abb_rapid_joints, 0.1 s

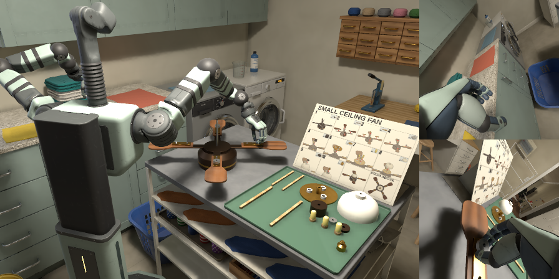R joints 128 20 0 79 63 -34 56, 470 -495 122, 0 0 -100, -43 -90 0, 20, tips 13 20 104, 17 54 105, 3 52 106, -11 47 102. L joints 170 62 44 123 79 -9 -28, 426 330 283, 0 0 -100, -99 -17 0, 48, tips 13 -9 104, 17 -70 106, 4 -70 105, -10 -71 103. Torso joints 726. Base. Camera -811 -653 712, 87 26 -42, 28 -96 -1
T_ROB_R: MoveAbsJ [128.3,19.7,-0.3,78.6,63.5,-33.5,56.0], vmax, fine, tool0;
T_ROB_R: g_MoveTo 20.1;
T_ROB_R: Set_thumb [12.7,20.4,104.5];
T_ROB_R: Set_index [17.3,54.3,105.4];
T_ROB_R: Set_middle [2.8,51.9,105.7];
T_ROB_R: Set_ring [-10.7,46.6,102.3];
T_ROB_L: MoveAbsJ [170.1,61.9,43.6,123.0,78.7,-8.7,-28.3], vmax, fine, tool0;
T_ROB_L: g_MoveTo 48.0;
T_ROB_L: Set_thumb [12.7,-9.1,104.3];
T_ROB_L: Set_index [17.3,-69.9,105.6];
T_ROB_L: Set_middle [3.5,-69.5,105.2];
T_ROB_L: Set_ring [-10.5,-70.6,102.6];
Set_torso [726.2];
Set_base [0.0,0.0,0.0];

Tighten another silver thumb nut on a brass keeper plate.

T_ROB_R: MoveAbsJ [128.1,19.4,-0.2,78.2,63.4,-33.9,55.8], vmax, fine, tool0;
T_ROB_R: g_MoveTo 21.3;
T_ROB_R: Set_thumb [12.7,19.3,104.5];
T_ROB_R: Set_index [17.2,55.0,105.3];
T_ROB_R: Set_middle [2.9,52.7,105.7];
T_ROB_R: Set_ring [-10.7,46.5,102.3];
T_ROB_L: MoveAbsJ [170.0,61.9,43.6,122.9,78.7,-8.7,-28.3], vmax, fine, tool0;
T_ROB_L: g_MoveTo 48.2;
T_ROB_L: Set_thumb [12.6,-8.8,104.1];
T_ROB_L: Set_index [17.9,-70.3,104.8];
T_ROB_L: Set_middle [3.3,-70.0,105.7];
T_ROB_L: Set_ring [-10.4,-70.7,102.6];
Set_base [-0.2,-0.1,0.0];
